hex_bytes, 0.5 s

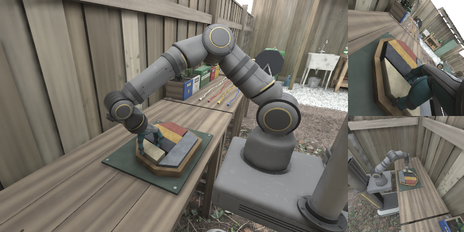R -74 363 520, 0 100 -1, 70 1 72, 46, tips 14 9 105, 18 68 105, 3 68 105. Base. Camera 1260, 1 42 91, 100 -3 0

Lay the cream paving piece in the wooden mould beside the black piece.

8037FC85D8008008009CA800800800800800800800800800800800800
